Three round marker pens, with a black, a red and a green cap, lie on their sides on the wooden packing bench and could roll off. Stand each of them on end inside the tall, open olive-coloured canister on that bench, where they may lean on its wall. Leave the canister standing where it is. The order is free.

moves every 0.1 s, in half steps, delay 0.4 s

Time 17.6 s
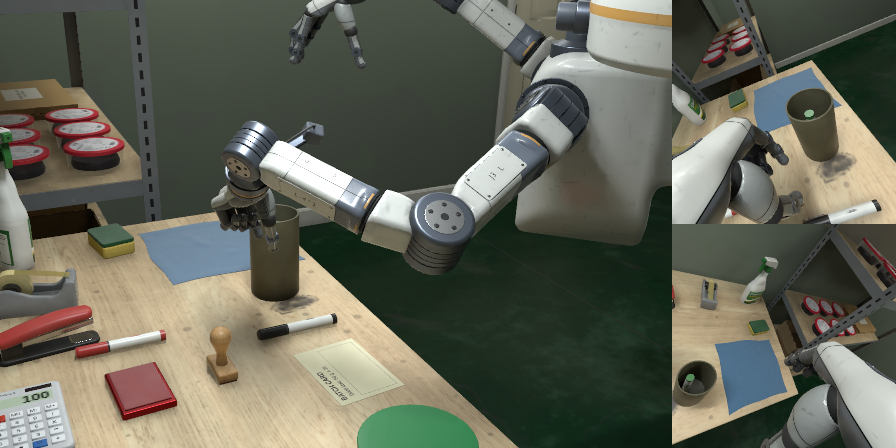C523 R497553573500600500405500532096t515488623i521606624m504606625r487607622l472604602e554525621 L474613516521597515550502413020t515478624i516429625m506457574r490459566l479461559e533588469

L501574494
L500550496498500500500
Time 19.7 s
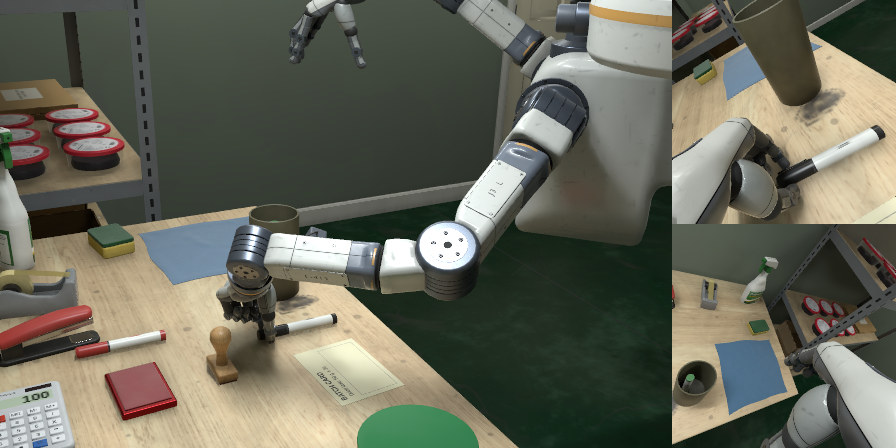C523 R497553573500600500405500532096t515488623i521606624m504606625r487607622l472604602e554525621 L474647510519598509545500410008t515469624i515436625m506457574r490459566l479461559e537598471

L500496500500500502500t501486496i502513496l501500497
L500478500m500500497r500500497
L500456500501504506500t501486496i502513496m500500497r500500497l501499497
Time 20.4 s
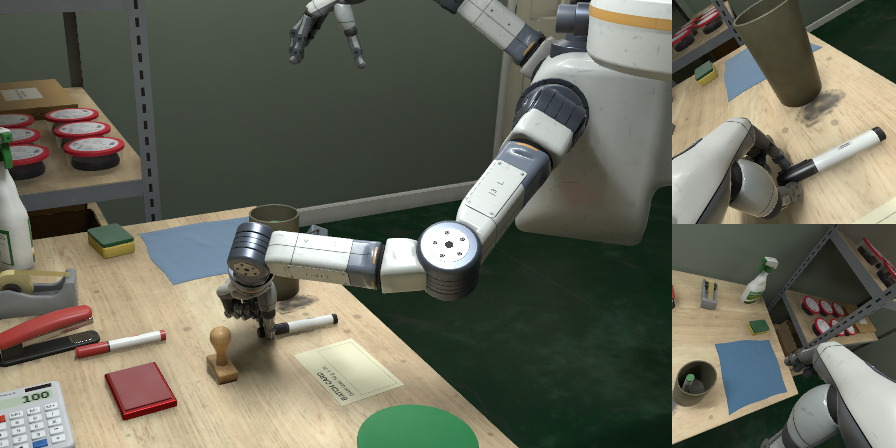C523 R497553573500600500405500532096t515488623i521606624m504606625r487607622l472604602e554525621 L474644510517598509544501410006t515468624i516437625m506456571r490459563l480461557e538597469

L503432508504518533500m500500497r500499497l500499498
L503432510504518533500
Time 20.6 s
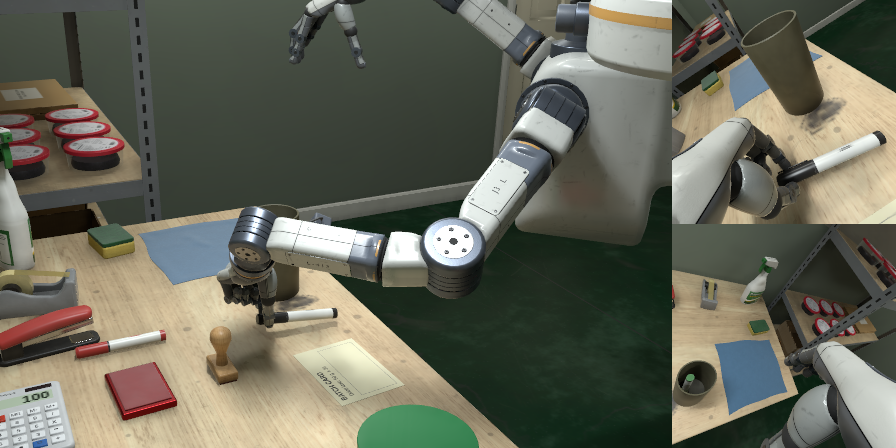C523 R497553573500600500405500532096t515488623i521606624m504606625r487607622l472604602e554525621 L474637510509599509540505408006t515467624i516437625m506456569r490459561l479460555e541594466

L504436513504518531500i501513496m500500497l500499498
L502436514504518533500m500499498r499499499
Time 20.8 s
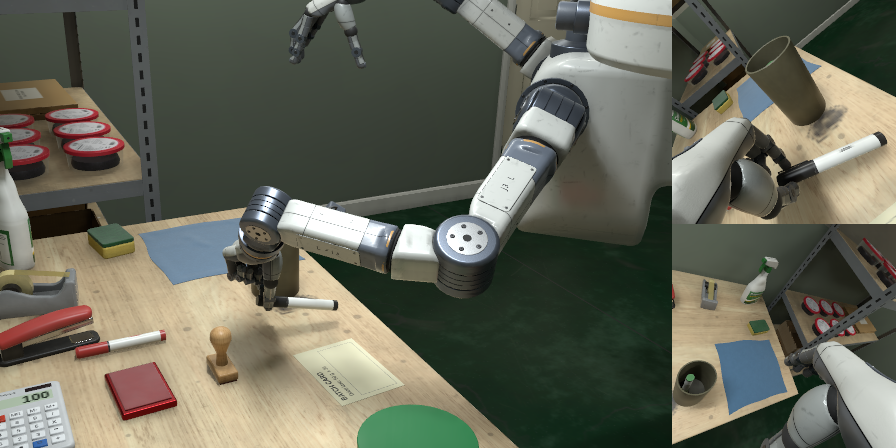C523 R497553573500600500405500532096t515488623i521606624m504606625r487607622l472604602e554526621 L474629511497599510533510406006t515467624i516437625m506456567r491460559l479460554e543591462

L502434516504518533500
L502436518504518533500
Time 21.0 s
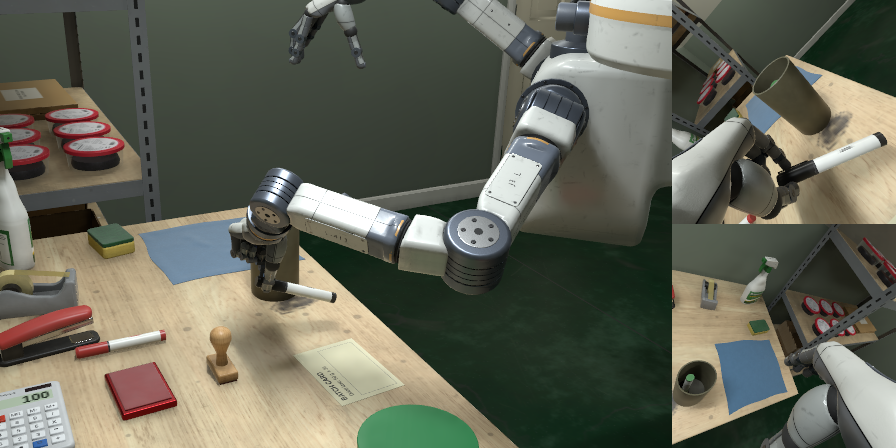C523 R497553573501600500405501532096t515488623i521606624m504606625r487607622l472604602e554526621 L474621512485598512524515404006t515467624i516437625m506456566r491459558l479460553e545589459

L501436522504518535500r500499499l500499500
L501440524504518533500
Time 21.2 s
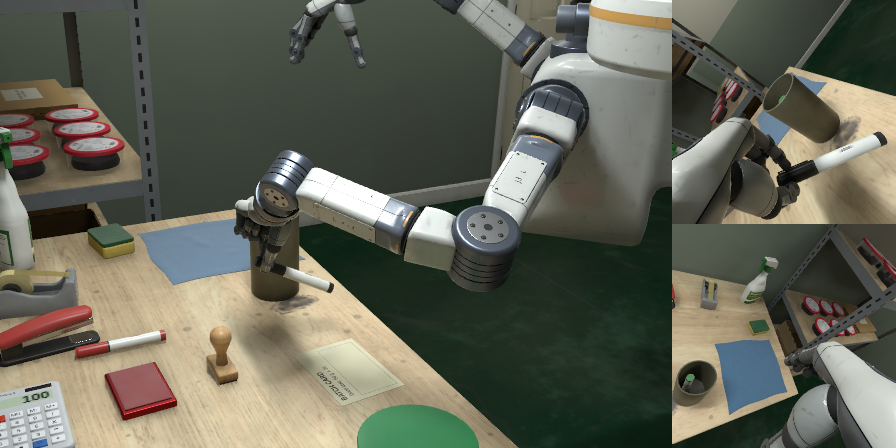C523 R497553573500600500405500532096t515488623i521606624m504606625r487607622l472604602e554526621 L474614514474595514515519403006t515467624i516437625m506456564r491459557l479459552e546587458

L501442528504518533500
L500442532504518535500
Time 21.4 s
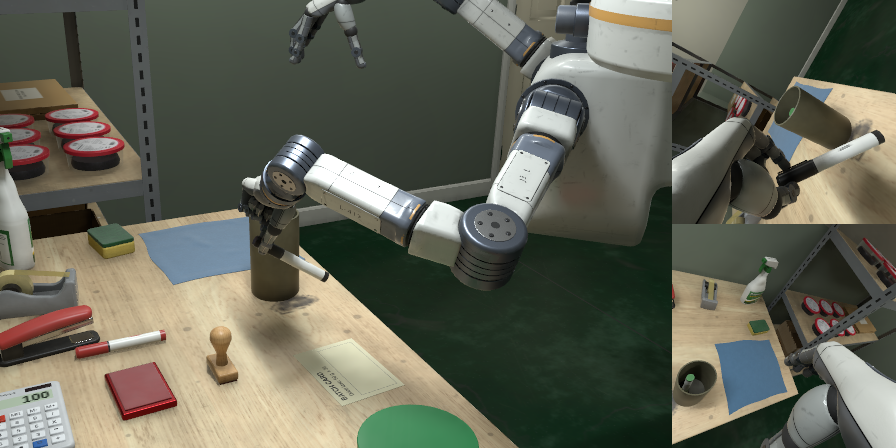C523 R497553573500600500405500532096t515488623i521606624m504606625r487607622l472604602e554526621 L474607516463591518506521402006t515467624i515437625m506455563r490458557l479459551e547587457

L501446536504518533500
L499450542504518533500
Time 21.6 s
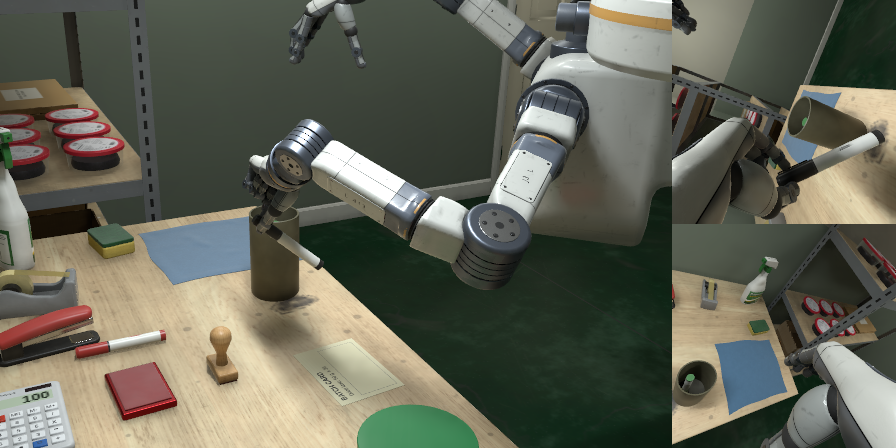C523 R497553573500600500405500532096t515488623i521606624m504606625r487607622l472604602e554526621 L474600519453585521496522403006t515467624i515437625m506455563r490458556l478459551e547587458

L498454548504518535500
L498460550504518533500
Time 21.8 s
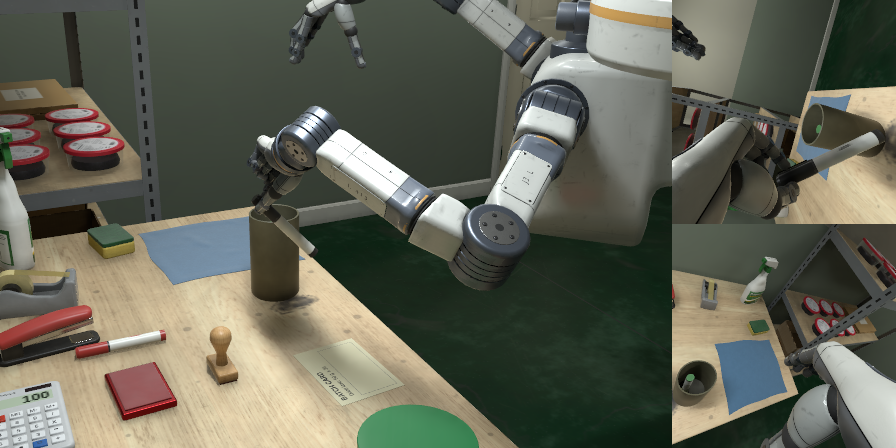C523 R497553573500600500405500532096t515488623i521606624m504606625r487607622l472604602e554526621 L473593522444578526486522403006t515467624i515437625m506455563r490457556l478458551e546588458

L497466556504518533500
L496474562504518535500
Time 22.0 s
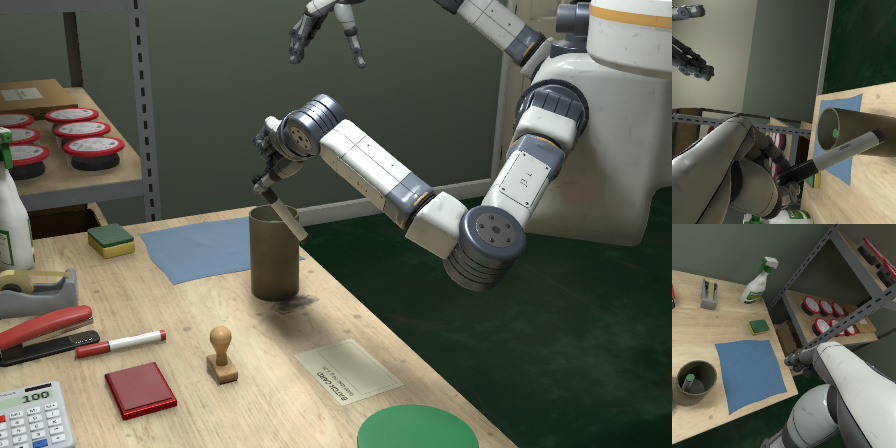C523 R497553573500600500405500532096t515488623i521606624m504606625r487607622l472604602e554526621 L473587527436571531477521405006t515467624i515437625m506455563r490457556l478458551e544589460

L498486566504518535500
L496496564504518535500
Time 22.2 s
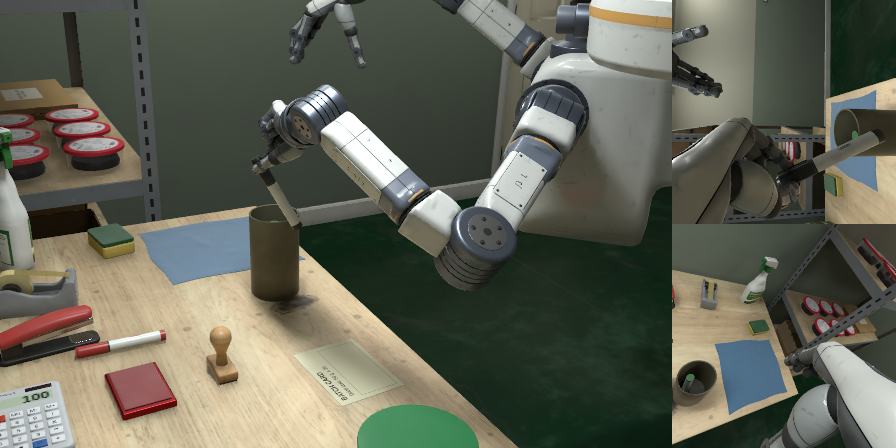C523 R497553573500600500405500532096t515488623i521606624m504606625r487607622l472604602e554526621 L473582532430562536468519407006t515467624i515437625m506455563r490457556l478458551e541590462

L497504554502516529500
L497508542503512523500
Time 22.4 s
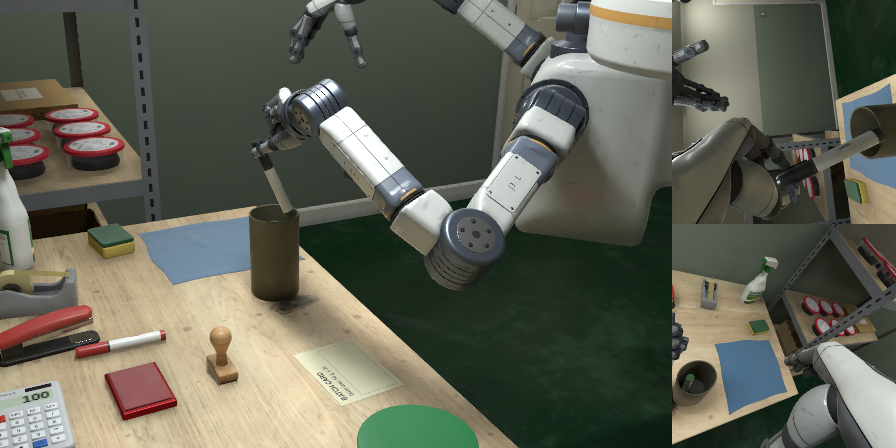C523 R497553573500600500405500532096t515488623i521606624m504606625r487607622l472604602e555526621 L472578539426552542460516410006t515467624i515437625m506455563r490457556l478458551e538592466

L499506522502506512500
hold
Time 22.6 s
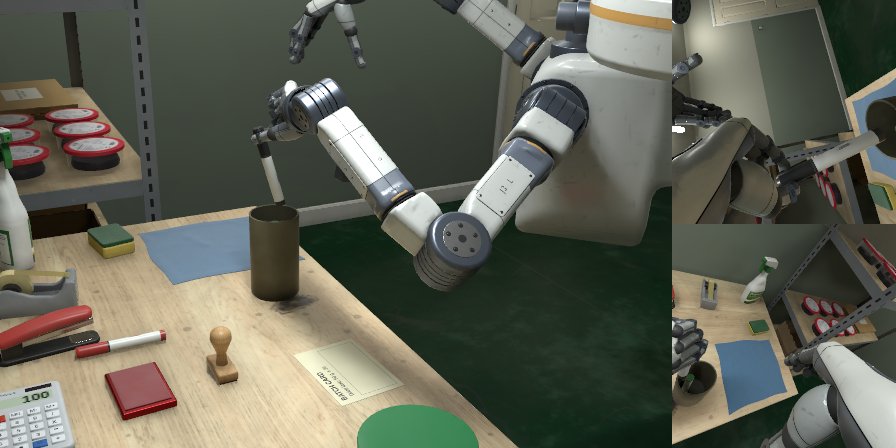C523 R497553573500600500405500532096t515488623i521606624m504606625r487607622l472604602e554526621 L472577546423542547452511413006t515467624i515437625m506455563r490457556l478458551e536596470

hold
hold
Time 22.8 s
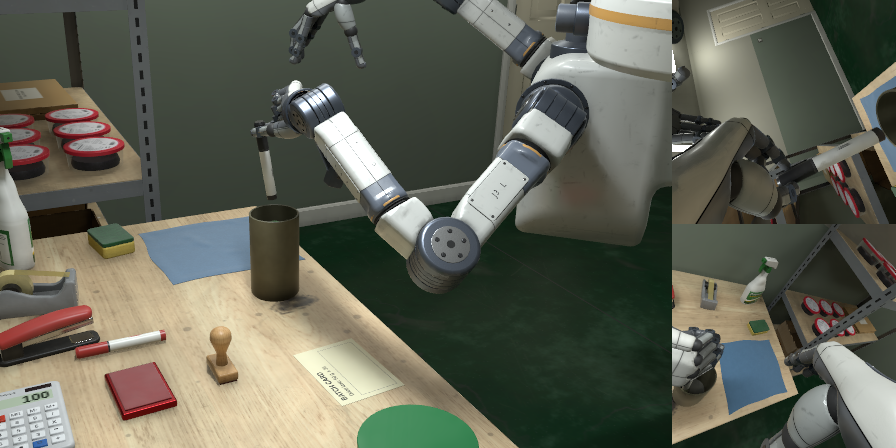C523 R497553573500600500405500532096t515488623i521606624m504606625r487607622l472604602e555526621 L471577552422533552446506416006t515467624i515437625m506455563r490457556l478458551e535598473

L496520498497500496500
L494542497495500493500e509502495
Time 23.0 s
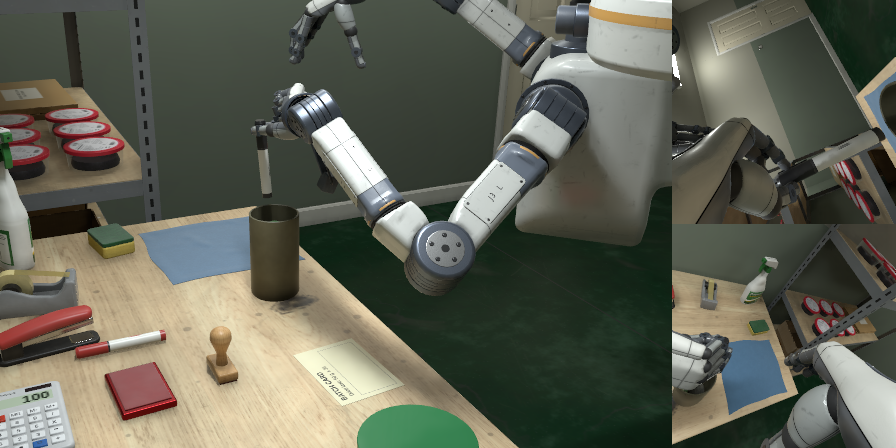C523 R497553573500600500405500532096t515488623i521606624m504606625r487607622l472604602e554526621 L471577554421530554445505417006t515467624i515437625m506455563r490457556l478458551e535599474

L498558500
L502568500500500498500
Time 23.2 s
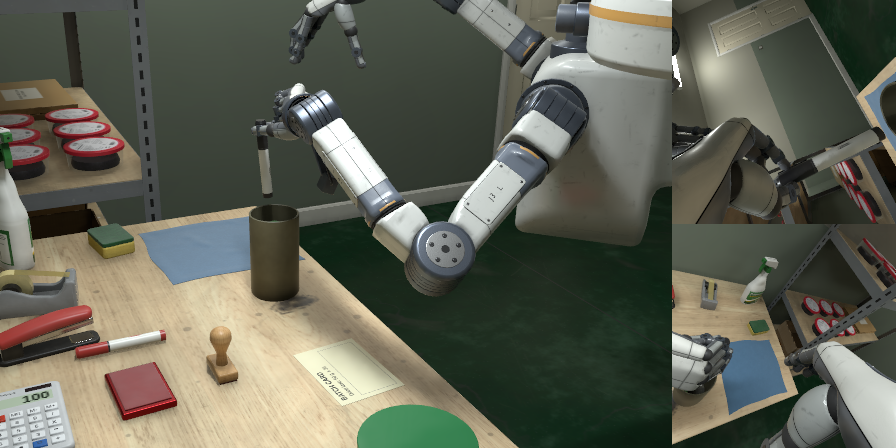C523 R497553573500600500405500532096t515488623i521606624m504606625r487607622l472604602e554526621 L471577554421530554445505417006t515467624i515437625m506455563r490457556l478458551e535599474

L504578500
L504586499
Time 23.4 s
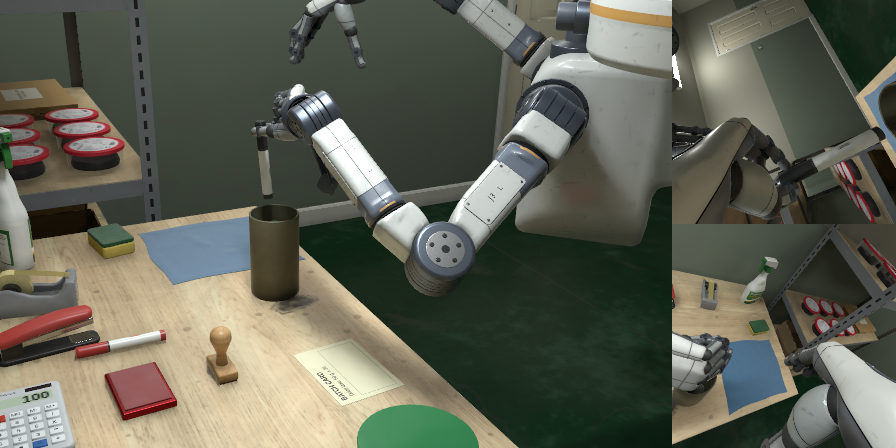C523 R497553573500600500405500532096t515488623i521606624m504606625r487607622l472604602e554525621 L471580554422532553445505417006t515467624i515437625m506455563r490457556l478458551e536599474

L504590499
L504586500
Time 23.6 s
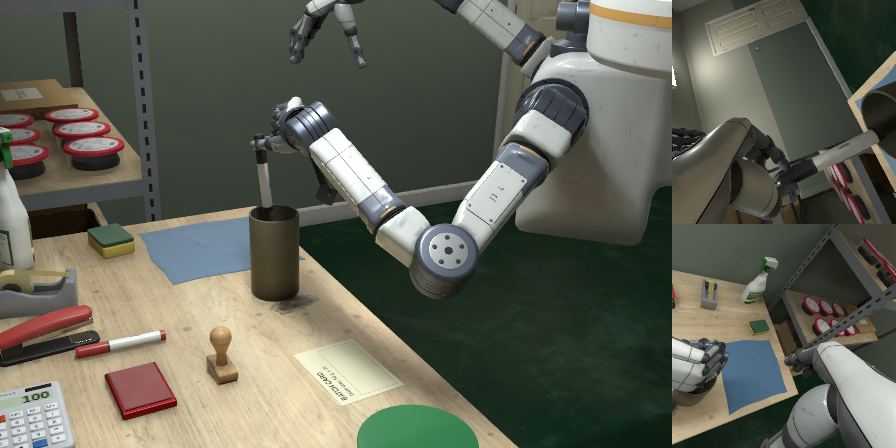C523 R497553573500600500405500532096t515488623i521606624m504606625r487607622l472604602e554525621 L471587554422534553445505417006t515467624i515437625m506455563r490457556l478458551e539602473

L504566502
L504540500
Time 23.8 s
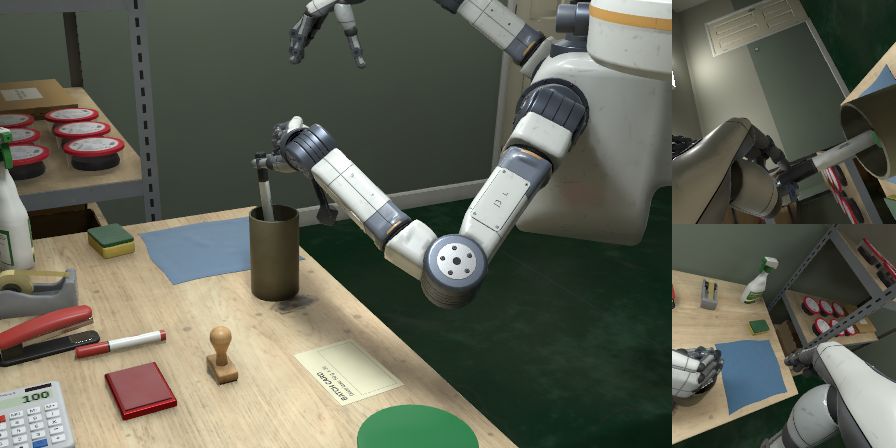C523 R497553573500600500405500532096t515488623i521606624m504606625r487607622l472604602e554525621 L471596554422534553445505417006t515467624i515437625m506455563r490457556l478458551e543606474

L500518500
hold
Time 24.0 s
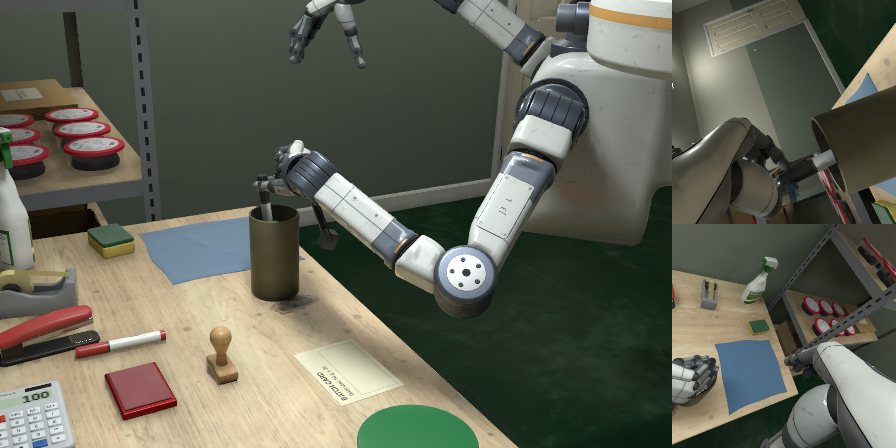C523 R497553573500600500405500532096t515488623i521606624m504606625r487607622l472604602e554525621 L471606553422534553445505417006t515467624i515437625m506455563r490457556l478458551e547610475

L500500500
hold
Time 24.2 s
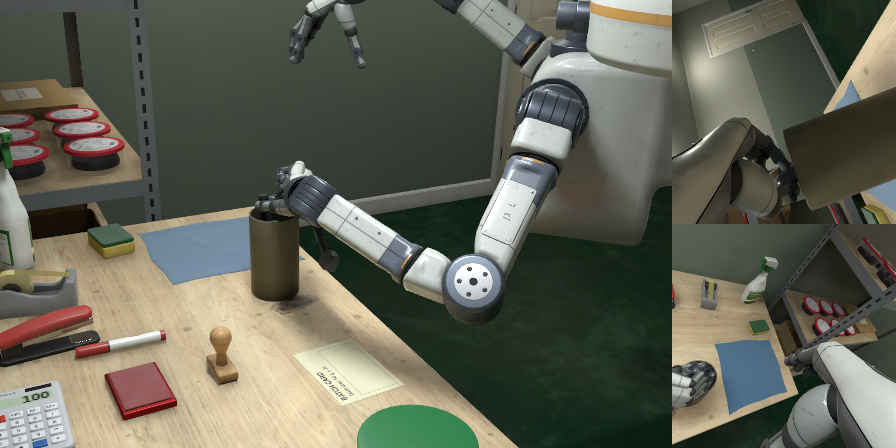C523 R497553573500600500405500532096t515488623i521606624m504606625r487607622l472604602e554525621 L472612554422534553445505417006t515467624i515437625m506455563r490457556l478458551e549612476

Lt501490497i502510497
Lt500497499i500503499
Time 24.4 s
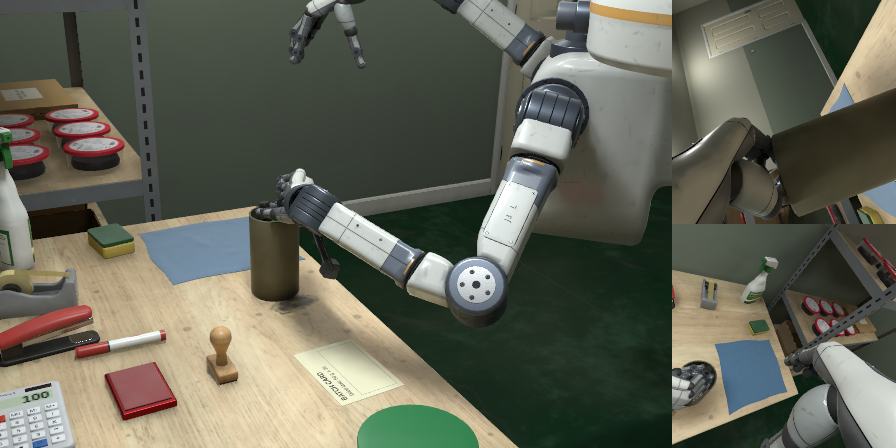C523 R497553573500600500405500532096t515488623i521606624m504606625r487607622l472604602e554525621 L472614553422534553445505417006t515467624i515437625m506455563r490457556l478458551e549612476

Lt500501500i500499500
Lt500502500i500498500
hold
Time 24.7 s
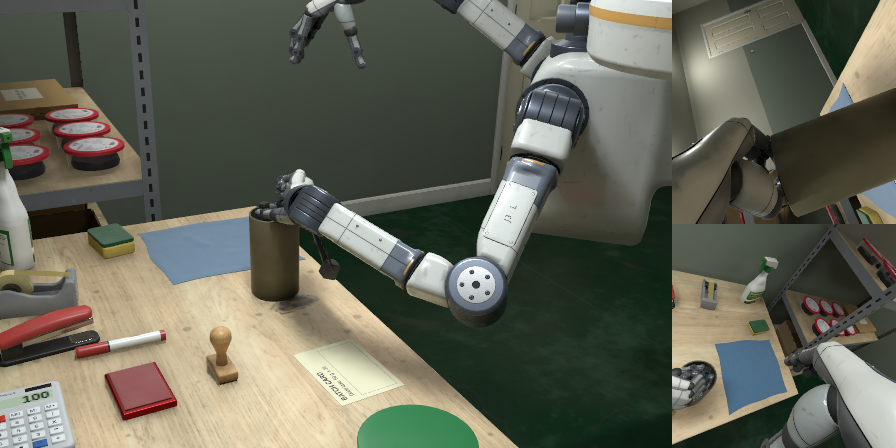C523 R497553573500600500405500532096t515488623i521606624m504606625r487607622l472604602e554525621 L472614553422534553445505417006t515467624i515437625m506455563r490457556l478458551e549612476

hold
hold
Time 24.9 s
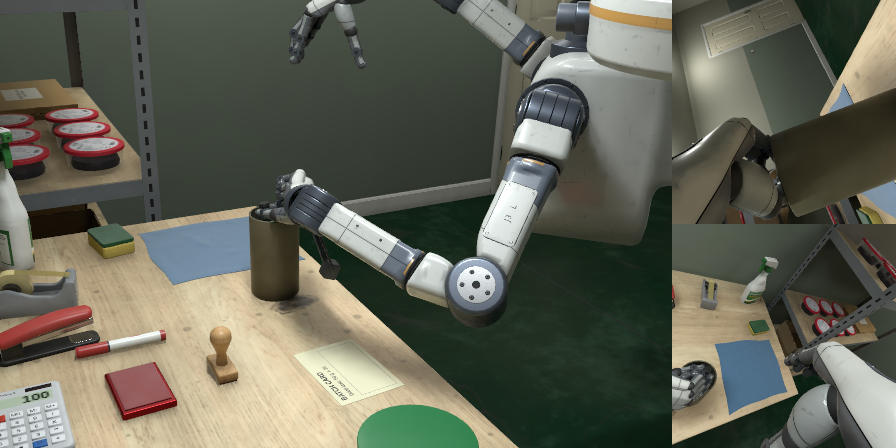C523 R497553573500600500405500532096t515488623i521606624m504606625r487607622l472604602e554525621 L472614553422534553445505417007t515468624i515437625m506455563r490457556l478458551e549612476

Lt500501500m500500501r500500501l500500501
Lt500502500m500501505r500500503l501502503
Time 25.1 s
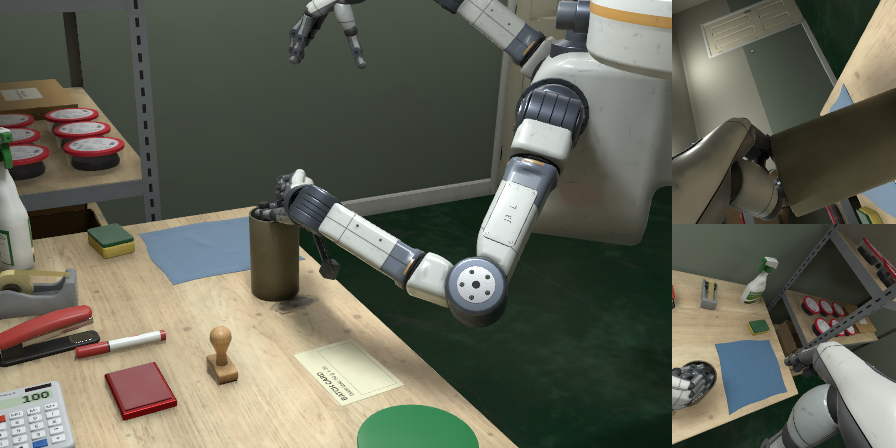C523 R497553573500600500405500532096t515488623i521606624m504606625r487607622l472604602e554525621 L472614553422534553445505417009t515469624i515435625m506455563r490457556l478458551e549612476

Lm500501506r500501503l501503504
Lm500500504r500502507l501503504
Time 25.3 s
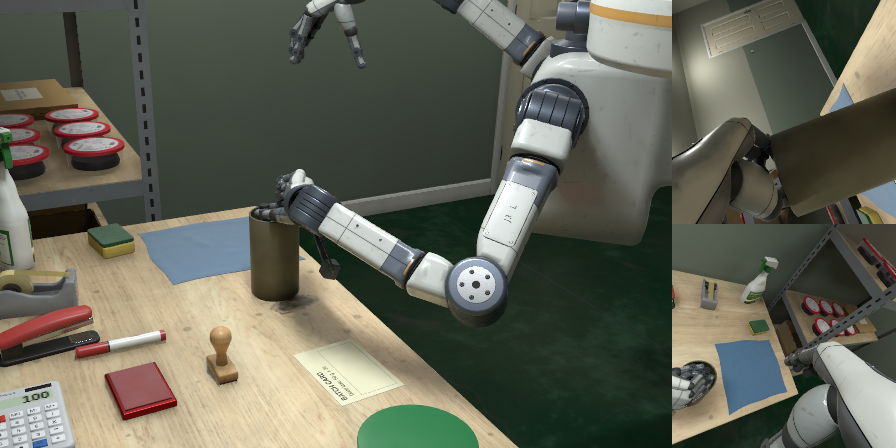C523 R497553573500600500405500532096t515488623i521606624m504606625r487607622l472604602e554525621 L472614553422534553445505417010t515470624i515435625m506455563r490457556l478458551e549612476

Lm500502504l500501505
Lm500501504r500500504
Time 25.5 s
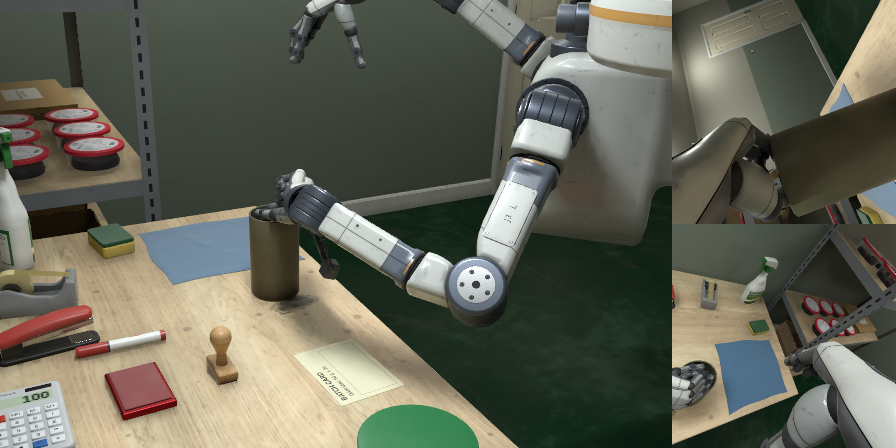C523 R497553573500600500405500532096t515488623i521606624m504606625r487607622l472604602e554525621 L472614553422534553445505417010t515470624i515435625m506455564r490457557l478458552e549612476

Lm500501504r500500502
Lr500500502l500500502
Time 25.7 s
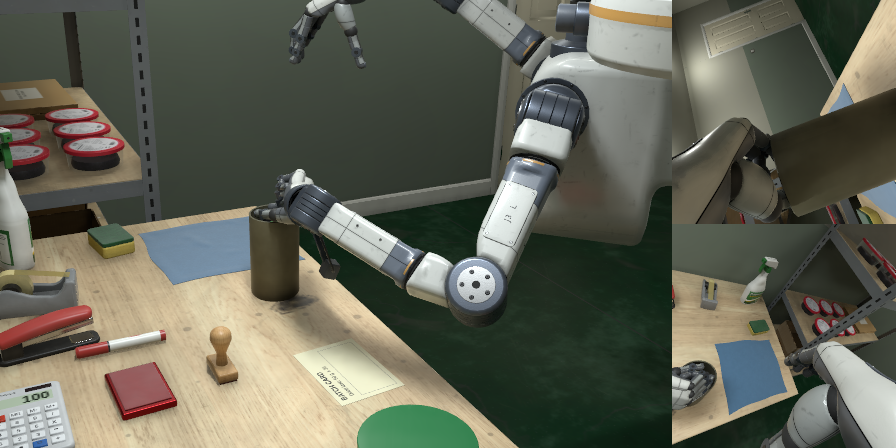C523 R497553573500600500405500532096t515488623i521606624m504606625r487607622l472604602e554525621 L472614553422534553445505417011t515471624i516435625m506456568r490458559l479461554e549612476

L496488498m500499502
L491466493500498498500
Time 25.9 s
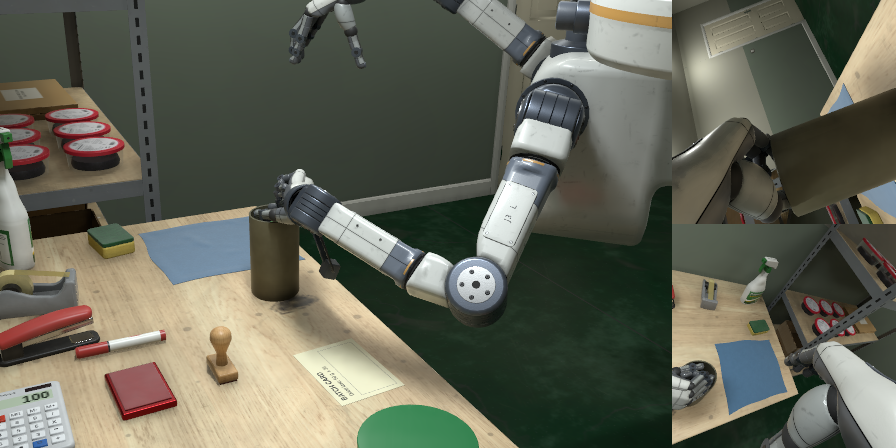C523 R497553573500600500405500532096t515488623i521606624m504606625r487607622l472604602e554525621 L472614553422534553445505417011t515471624i516435625m507457570r490459564l479461557e549612476

L480456479499490494500t500506500i499494500
L468460464497478490500m500499501
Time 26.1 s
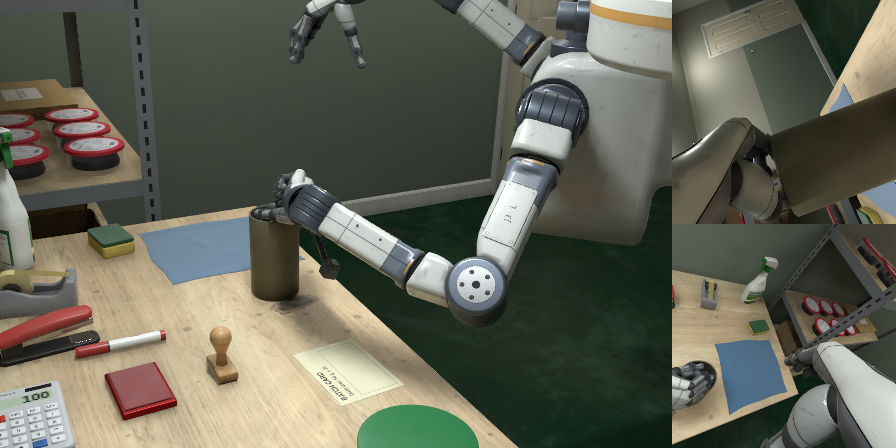C523 R497553573500600500405500532096t515488623i521606624m504606625r487607622l472604602e554525621 L472614553422534553445505417010t515471624i516435625m507458572r490459565l478461558e549612476

L458472452498470486500
L450484447498468486500i500498500
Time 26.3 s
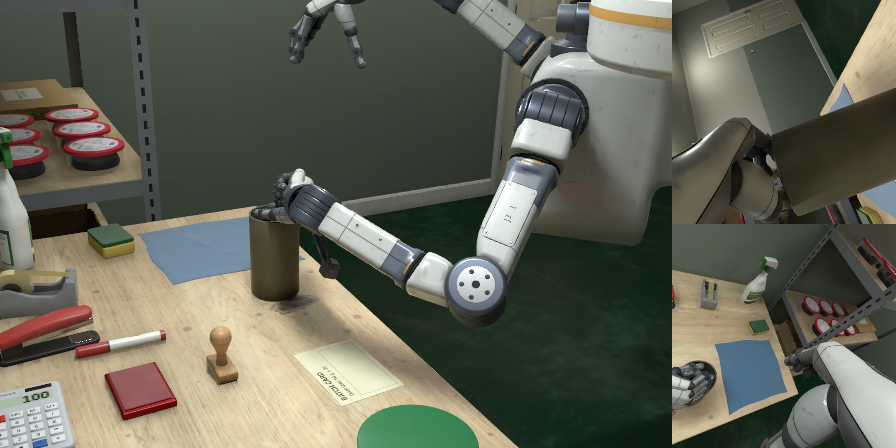C523 R497553573500600500405500532096t515488623i521606624m504606625r487607622l472604602e554525621 L471612553422534553445505417011t515471624i516435625m507457573r490459566l478461560e547611475

L450500447498470486500
L448510447498468486500
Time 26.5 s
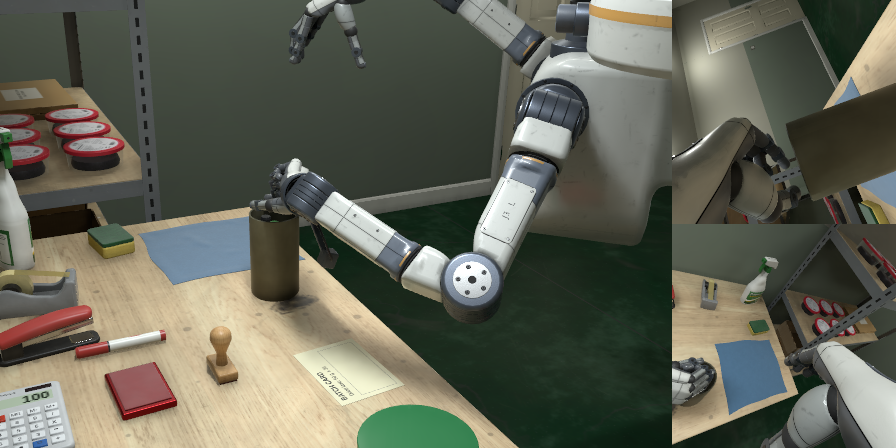C523 R497553573500600500405500532096t515488623i521606624m504606625r487607622l472604602e554525621 L469607550421537549450506414015t515474624i515432625m507457574r490459566l478461560e546608473

L450518447496468485500
L452522448496468485500
